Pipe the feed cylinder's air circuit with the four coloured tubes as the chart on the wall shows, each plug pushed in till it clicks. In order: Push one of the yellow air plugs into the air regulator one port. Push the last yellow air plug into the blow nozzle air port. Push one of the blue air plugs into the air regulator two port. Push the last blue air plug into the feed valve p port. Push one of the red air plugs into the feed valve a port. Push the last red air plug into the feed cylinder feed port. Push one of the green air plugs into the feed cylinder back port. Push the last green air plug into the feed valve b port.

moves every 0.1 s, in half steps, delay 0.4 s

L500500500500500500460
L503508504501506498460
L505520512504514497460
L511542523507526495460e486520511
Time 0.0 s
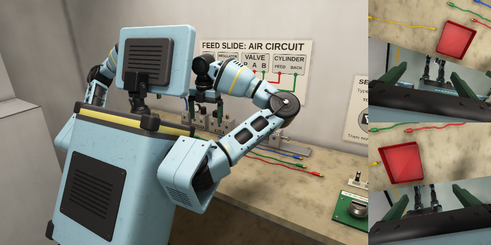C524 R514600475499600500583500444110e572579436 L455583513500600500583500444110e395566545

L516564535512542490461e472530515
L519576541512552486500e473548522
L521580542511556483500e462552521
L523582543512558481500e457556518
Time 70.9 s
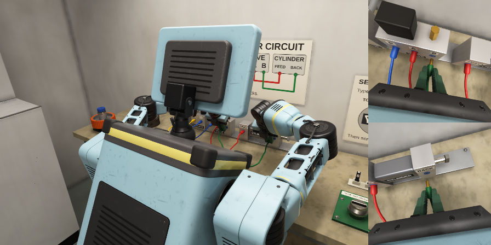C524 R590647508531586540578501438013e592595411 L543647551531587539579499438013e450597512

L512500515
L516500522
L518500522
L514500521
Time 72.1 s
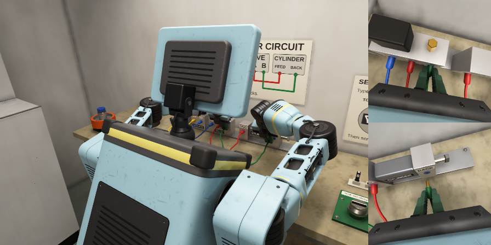C524 R590646508531586540578501438013e592595411 L547647556531587538579499438013e456598511

L501500503502502501517
hold
L500500500500500500500
hold
hold
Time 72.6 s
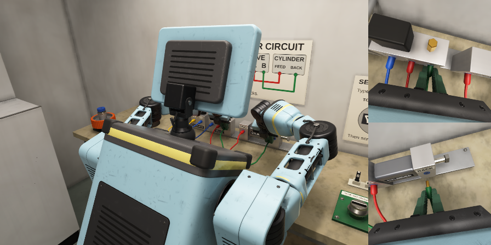C524 R590646508531586540578501438013e592595411 L547647556531587539579499438013e456598511

L500500500
hold
hold
R503502504
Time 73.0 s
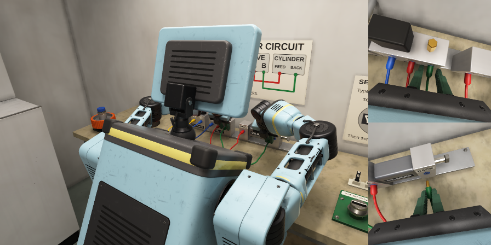C524 R590647508531586540578501438013e592595411 L547647556531587539578500438030e456598511

R507504508
R513508514
R516510517
R513510514
R511506510
R509504509
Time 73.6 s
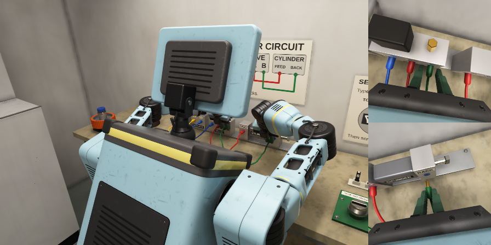C524 R591647509531586540578501438013e592596412 L547647556531587539578500438030e456598511

R507504508
R508502511
R512500515
R517500520
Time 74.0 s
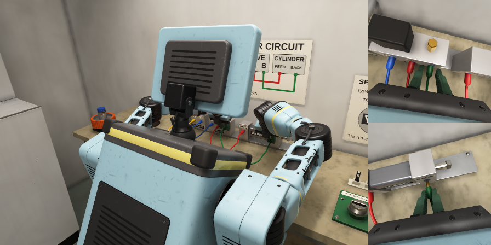C524 R594649512531586540578501438013e590598414 L547647556531587539579500438030e456598511

R518500522501500498500
R517500520
hold
R507500508
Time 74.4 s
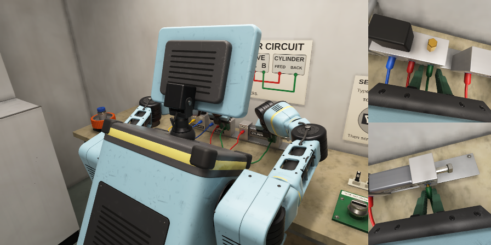C524 R596649514530587539578501438013e588599416 L547647556531587539578500438030e456598511

R504500502
hold
hold
hold
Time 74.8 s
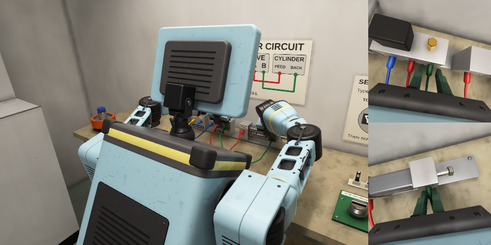C524 R597649516530587538578500438013e585600418 L546647555531587539578500438030e456598511

R501500503501500498517
R502500501
hold
hold
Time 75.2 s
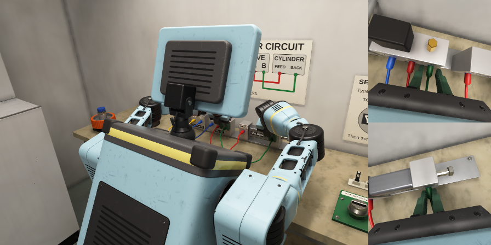C524 R597649516531587539578500438013e587600417 L547647556531587539578500438030e456598511

hold
hold
hold
R495480493e504478493 L496480495
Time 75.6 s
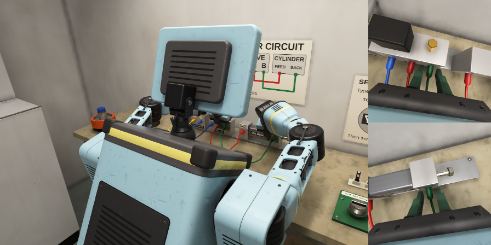C524 R597649516531586539578500438030e587600417 L547647556531587539578500438030e456598511

R488456483499500502500 L488458485
R473432457495500504500 L464432464496500503500
R457420431492500507500 L441418443492500507500
R449416411489500508500 L424414428488500510500e436450499
R443424404486500511500 L418424422487500512500e433452495
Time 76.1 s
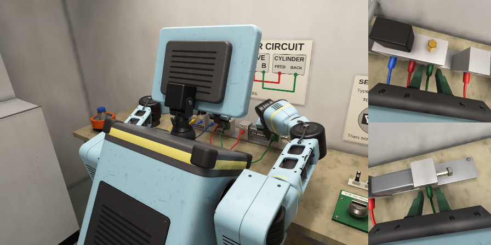C524 R596646515532586539578500438030e587598416 L546644555531587539579500438030e455597511

R449436411486500511500 L427436432488500510500e443462493
R458450427487500507500 L439450444489500508500
R474468451490500506500 L456468462492500507500
R483480471 L475482478495500506500
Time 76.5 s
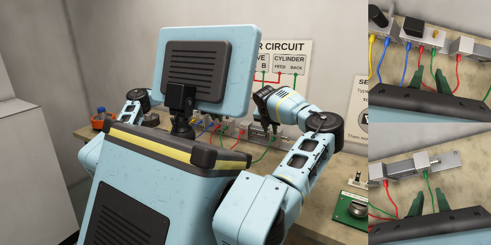C524 R587629499527590534578500438030e593587407 L532627542527590534578500438030e444588512

R493492487496500503500 L489492490
R497498496 L497498496497500501500
hold
hold
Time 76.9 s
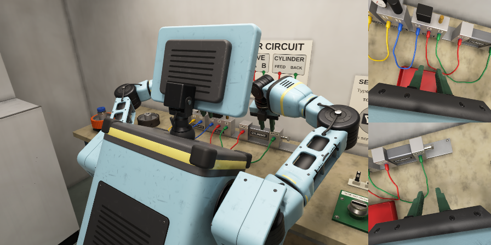C524 R579619485522594528578500438030e597580399 L521618531522593528578500438030e434582510

hold
L500500500
hold
hold
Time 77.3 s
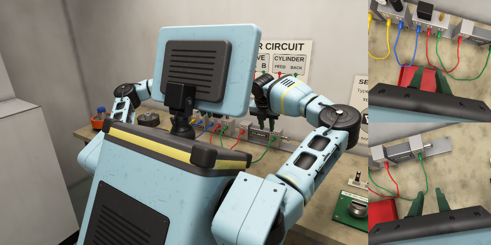C524 R578619484522594527578500438030e597579399 L520617530521594527578500438030e433582510

hold
hold
hold
hold
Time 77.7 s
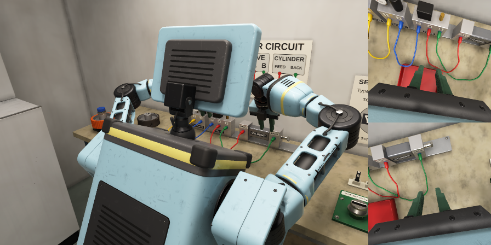C524 R578619484521594527578500438030e597579399 L520617530521594527578500438030e433582510

hold
hold
